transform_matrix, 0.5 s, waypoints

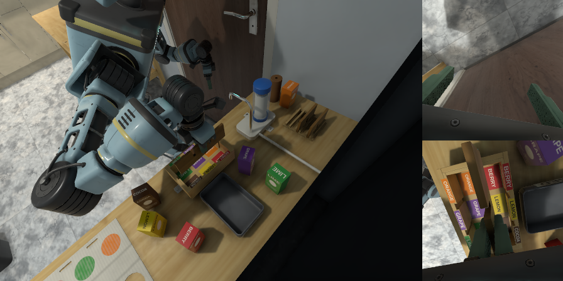R 319 -421 911, 0 0 -100, 67 -74 0, 7. L 319 252 631, 0 0 -100, 0 100 0, 110. Base. Camera 412 -752 1399, -11 58 -81, 99 -3 -15
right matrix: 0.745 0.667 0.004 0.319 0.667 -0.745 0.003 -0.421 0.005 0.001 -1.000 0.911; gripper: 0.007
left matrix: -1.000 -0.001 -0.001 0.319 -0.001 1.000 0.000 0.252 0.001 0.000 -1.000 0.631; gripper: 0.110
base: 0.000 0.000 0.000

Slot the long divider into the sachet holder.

right matrix: 0.724 0.690 0.001 0.296 0.690 -0.724 0.001 -0.418 0.001 -0.001 -1.000 0.896; gripper: 0.000
left matrix: -1.000 -0.001 -0.002 0.319 -0.001 1.000 0.001 0.252 0.002 0.001 -1.000 0.631
